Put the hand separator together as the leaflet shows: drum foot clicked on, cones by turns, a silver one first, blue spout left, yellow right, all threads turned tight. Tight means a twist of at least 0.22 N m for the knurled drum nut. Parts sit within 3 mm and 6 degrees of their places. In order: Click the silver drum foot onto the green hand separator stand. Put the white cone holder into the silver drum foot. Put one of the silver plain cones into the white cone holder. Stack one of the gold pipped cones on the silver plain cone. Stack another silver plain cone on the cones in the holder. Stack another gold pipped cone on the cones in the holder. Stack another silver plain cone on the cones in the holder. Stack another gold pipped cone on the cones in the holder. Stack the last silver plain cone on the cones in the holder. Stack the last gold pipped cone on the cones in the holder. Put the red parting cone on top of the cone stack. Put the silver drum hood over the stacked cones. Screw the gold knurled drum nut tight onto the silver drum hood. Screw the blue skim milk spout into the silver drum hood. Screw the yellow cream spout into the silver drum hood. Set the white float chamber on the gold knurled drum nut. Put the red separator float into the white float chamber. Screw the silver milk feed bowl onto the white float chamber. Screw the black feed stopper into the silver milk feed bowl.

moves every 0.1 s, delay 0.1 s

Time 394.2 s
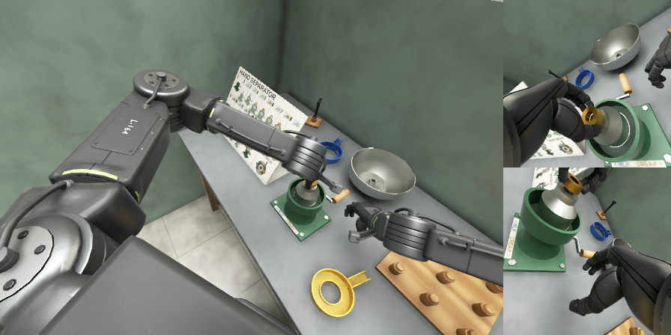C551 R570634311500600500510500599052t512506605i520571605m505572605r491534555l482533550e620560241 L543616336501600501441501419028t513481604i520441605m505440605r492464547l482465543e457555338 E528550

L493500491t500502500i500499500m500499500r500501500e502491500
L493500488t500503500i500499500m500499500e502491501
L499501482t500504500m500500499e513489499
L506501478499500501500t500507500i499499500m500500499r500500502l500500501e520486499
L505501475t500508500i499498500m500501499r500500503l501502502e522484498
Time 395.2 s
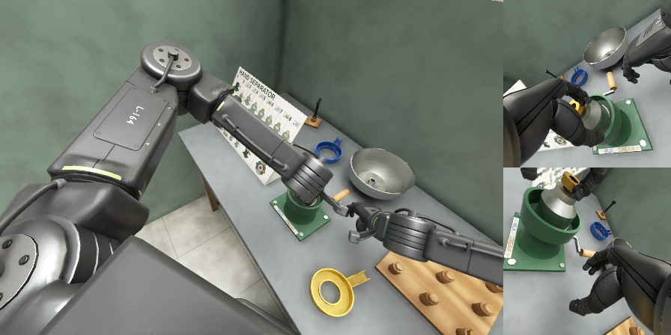C551 R570634311500600500510500599052t512506605i520571605m505572605r491534555l482533550e620560241 L541617324500600500441500419051t513491604i520429605m506427605r492466553l482467546e464543337 E528550

L472500515r500500502
L478501522
L490501523m499498501l501501501
L501500521m500496501
L510500517m501496501
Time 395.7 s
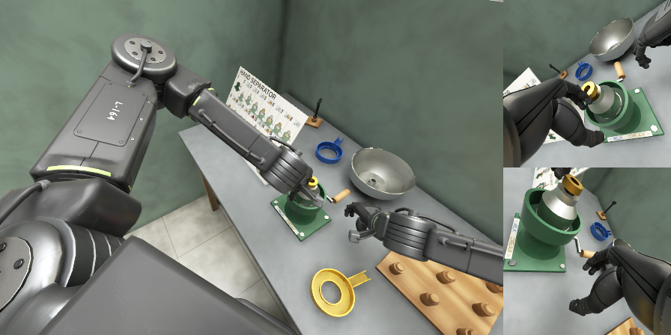C551 R571634311500600500510500599052t512506605i520571605m505572605r491534555l482533550e620560241 L532617329500600500441500419046t513492604i520433606m504434604r492466556l482467549e454542337 E528550

L516500512i500493500e512498500
L522500502i501490500e523498499
L526499492i502490500
L527499482i504493499
L522498477
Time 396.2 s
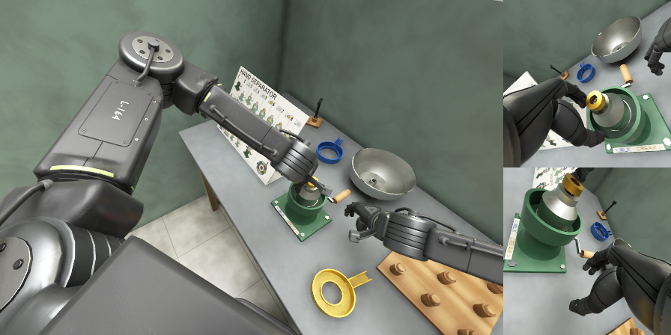C551 R571634311500600500510500599052t512506605i520571605m505572605r491534555l482533550e621560240 L538617333500600500442500419052t513492604i517424605m505430605r492466556l482468550e460541336 E528550

L511499475i503503500
L501499476i500504501m501507500
L491500479i499504501m500510500
L484500484m499511499
L476500493m499512499e486498501
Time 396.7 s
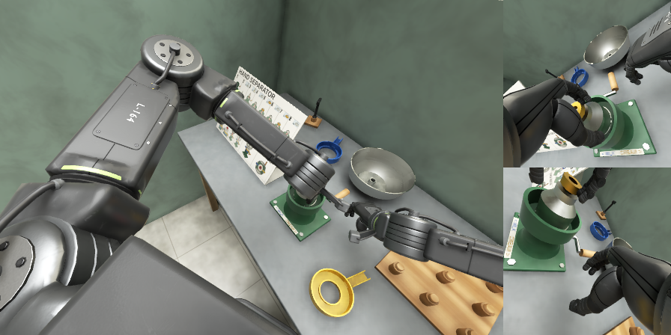C551 R570634311500600500510500599052t512506605i520571605m505572605r491534555l482533550e620560241 L542617325500600500441500419054t513492604i521428605m507423606r492466556l482468550e465542337 E528550

L472500503i500501500m498508499e475496502
L473500514e472496501
L479501521
L491500523m499498500
L501500521m500495501
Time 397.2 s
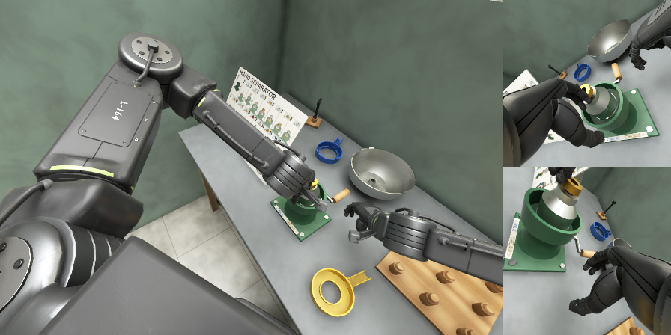C551 R571634311500600500510500599052t512506605i520571605m505572605r491534555l482533550e620560241 L533617327500600500441500419046t513492604i520431605m505435605r492466556l482468550e456541337 E528550

L510500517i500495500
L516500512i501492500
L522500502i502489500m500498500
L526500492i503489500e527500499
L527499482i504492500e530499498
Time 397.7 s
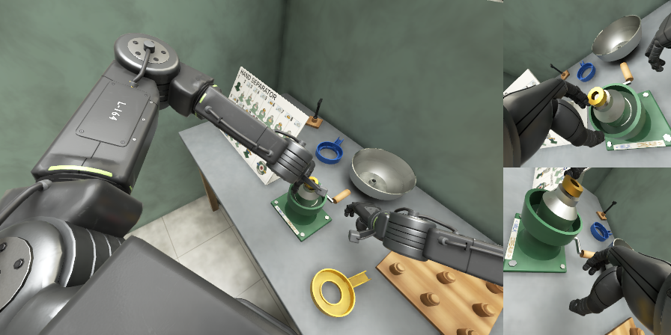C551 R571634311500600500510500599052t512506605i520571605m505572605r491534555l482533550e621560241 L536618335500600500442500419048t513492604i517431605m505430606r492466556l482468550e457542337 E528550

L522499477i503500500
L512498475i501503500
L501499476i500505500m502507499
L491499479i499505500m501510499
L484500484m500512499
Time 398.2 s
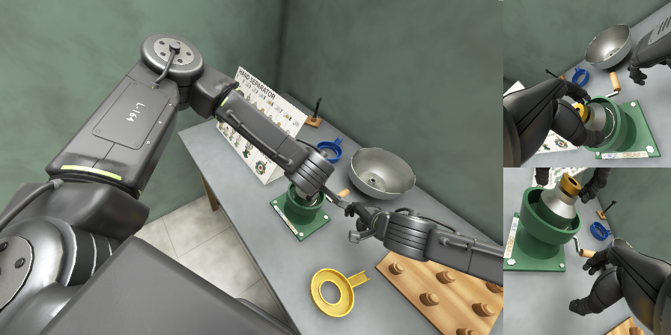C551 R570634311500600500510500599052t512506605i520571605m505572605r491534555l482533550e620560241 L543617327500600500442500419056t513492604i521426605m506421606r492466556l482468550e466541336 E528550

L476500492m499512499
L472500502m498509499
L473500514
L479501521m498500500
L490500523m499497500
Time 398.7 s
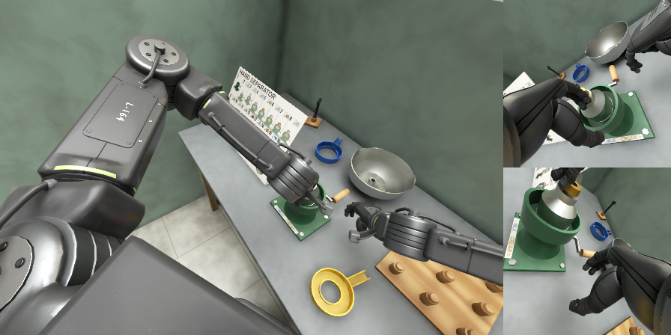C551 R570634311500600500510500599052t512506605i520571605m505572605r491534555l482533550e620560241 L534617325500600500441500419047t513492604i520429605m506435604r492466556l482468550e458542338 E528550

L501500520m500495501
L510500517i500495500m501495501
L516500512i501493501
L522500502i502490501
L525499495i503490500m500499500
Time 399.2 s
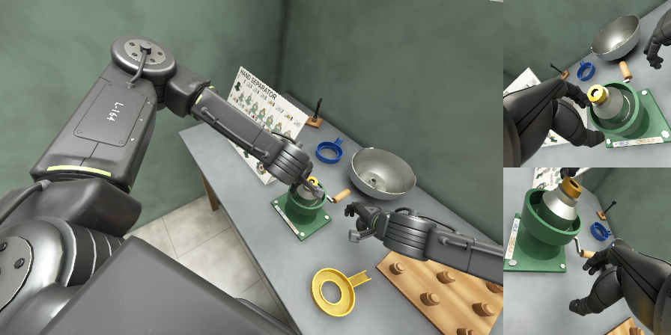C551 R571634311500600500510500599052t512506605i520571605m505572605r491534555l482533550e621560241 L534618334500600500442500419047t513492604i518435605m506430605r492466556l482468550e455542338 E528550

L524498496i503494500
L518496502i503500500
L509496505i501503500
Li500504500
Li499504500
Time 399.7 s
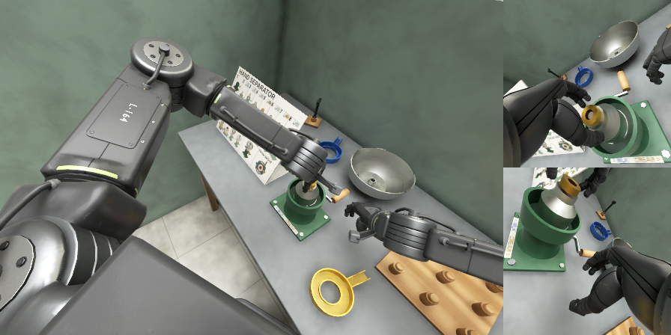C551 R570634311500600500510500599052t512506605i520571605m505572605r491534555l482533550e620560241 L542617335500600500441500419052t513492604i521425605m506429605r492466556l482468550e461543337 E528550

hold
hold
L496501493
L494503486
L499503481e507501500
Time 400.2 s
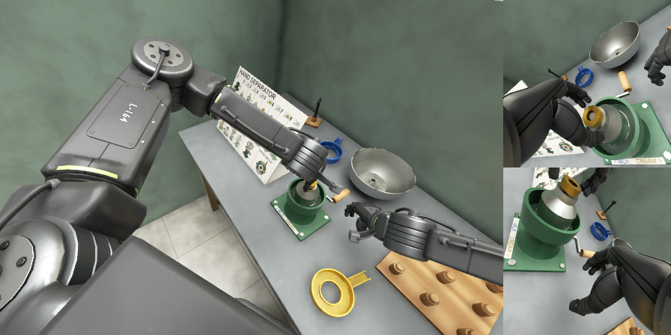C551 R570634311500600500510500599052t512506605i520571605m505572605r491534555l482533550e620560241 L542617335500600500441500419050t513492604i520429605m506429605r492466556l482468550e461543337 E528550

L507502479e515501499
L507501478m500505500e515501499
L501500477i500501500e510501499
L492500479m500510499e502501500
L485500483m499511499e495500501
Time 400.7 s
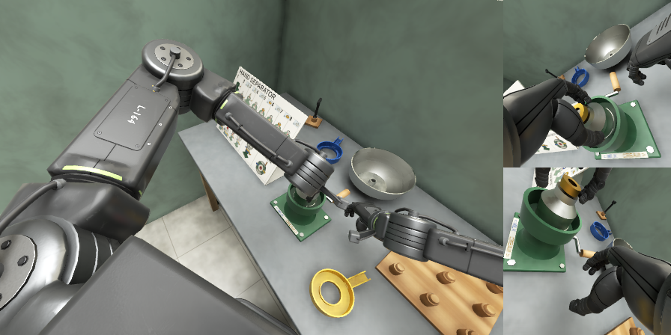C551 R570634311500600500510500599052t512506605i520571605m505572605r491534555l482533550e620560240 L543618327500600500441500419054t513492604i520429605m506422606r492466556l482468550e465543337 E528550

L477500492m499511499e485499502
L472500502m498508499e476499502
L472500514e469497502
L478501521m498501500
L489500523m500497500
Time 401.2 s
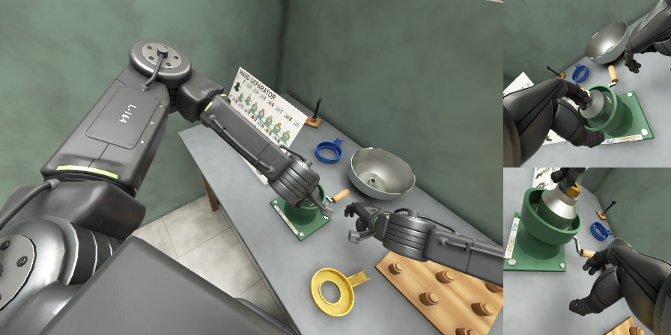C551 R570634311500600500510500599052t512506605i520571605m505572605r491534555l482533550e620560241 L535618325500600500441501419047t513492604i520429605m505435604r492466556l482468550e459543338 E528550

L500500522m501495501
L509500518m501495501
L516500513i500492500
L522500504i501488500m500498500
L527499494i502485500e527500499
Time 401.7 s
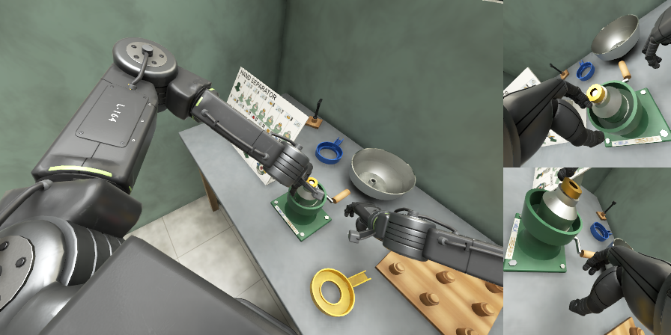C551 R571634311500600500510500599052t512506605i520571605m505572605r491534555l482533550e621560241 L534618334500600500442500419044t513492604i518439605m505430605r492466556l482468550e456543338 E528550

L528499484i503486500e530500498
L525498476i504496500e527501498
L513498475i503501500m501502500e519502498
L502498476500501499500i501505501m501507500e510502499
L491499480i500507500m501509499e501501500
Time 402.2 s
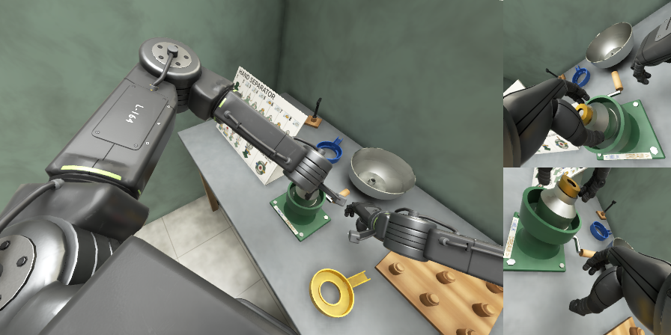C551 R570634311500600500510500599052t512506605i520571605m505572605r491534555l482533550e619560240 L543618329500600500442500419057t513492604i520422605m505423605r492466556l482468550e465543337 E528550

L485500484m500510499e495501501
L477500492i500503500m499510499e484500502
L472500501e475500502
L469500512m498503500e468499501
L471500521m499498500e465497500
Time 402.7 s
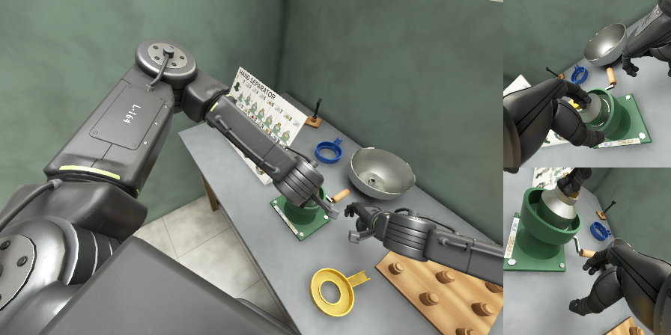C551 R570634311500600500510500599052t512506605i520571605m505572605r491534555l482533550e620560241 L537618324500600500441501419048t513492604i520429605m506434604r492466556l482468550e461543338 E528550

L483500526m500496500e476495499
L499499526m500496501e491497499
L514499520m500497501
L523499511
L525499499
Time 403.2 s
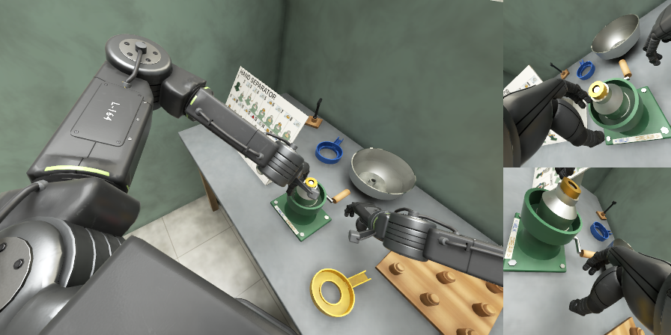C551 R570634311500600500510500599052t512506605i520571605m505572605r491534555l482533550e620560241 L532618334500600500441500419050t513492604i520429605m505430605r492466556l482468550e453542337 E528550

L524499491
L521499494
L517498501
L509498505i501504500
Li500501500
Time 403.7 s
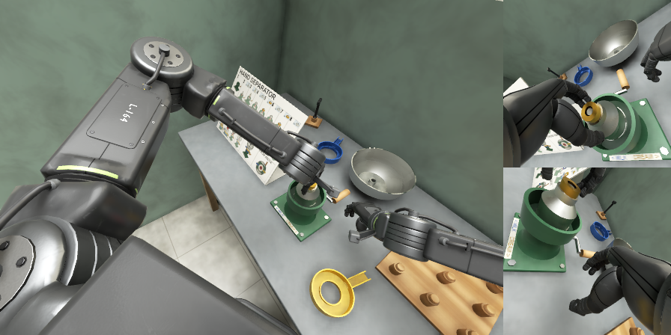C551 R570634311500600500510500599052t512506605i520571605m505572605r491534555l482533550e620560241 L542618334500600500441500419050t513492604i520429605m505429606r492466556l482468550e462543337 E528550

hold
hold
hold
Lt500497500i500503500m500503500
L498500498500501500500t500491500i500509500m500509500
Lt500488500i500512500m500512500
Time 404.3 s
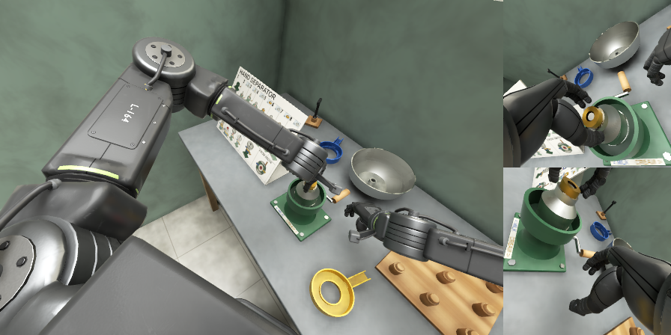C551 R570634311500600500510500599052t512506605i520571605m505572605r491534555l482533550e620560241 L543618335500600500441500419049t513491604i520430605m505430606r492466556l482468550e462543337 E528550

Lt500488500i500512500m500513500
Lt500490500i500511500m500507500
L499499498500502500500t500498500i499501500m500502499
L498499498500509500500t501489497i498507498m500508496r500500499l500499499e495497500
L498500498500518500500t503475490i497514495m500515493r500500497l500500498
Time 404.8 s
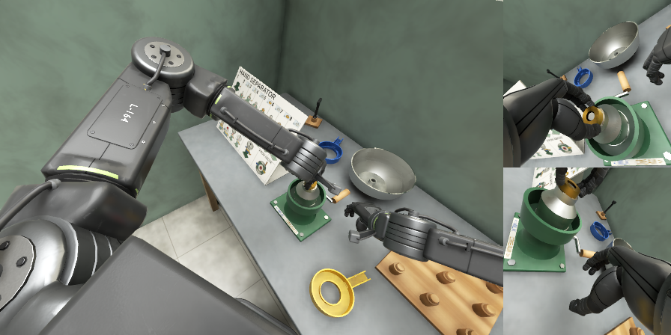C551 R570634311500600500510500599052t512506605i520571605m505572605r491534555l482533550e620560240 L543618335500600500440500420028t513480605i521440606m505439607r492466556l482468550e461543337 E528550

L498499499500524500500t504467485i497520493m500520491
L498499499500527500500l501500498e488492499
L499499499500528500500t501467485i498522493m499521492r500500498l501500498
L499499498500529500500r500500498
L499499498500529500500r500500498l500500498
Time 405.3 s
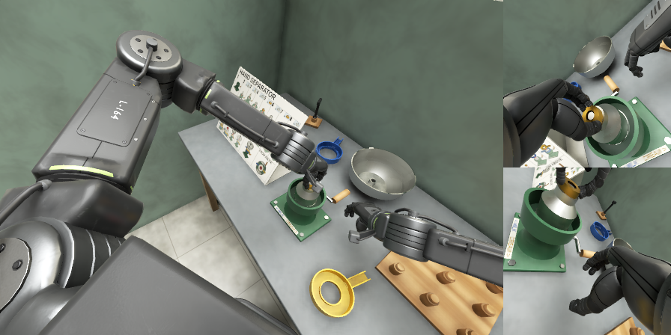C551 R570634311500600500510500599052t512506605i520571605m505572605r491534555l482533550e620560240 L542618335500600500417500444025t516478604i519440605m505440605r492466553l483467547e457540337 E528550

L498499498500529500500t499467485r500500498l500500498e495494499
L498499498500528500500e494500500
L498499498500528500500t497467485m502518493r500500498l500499498e495505501
L499499499500528499500e497507501
L499499500500529499500t494469485m503519492r500499498
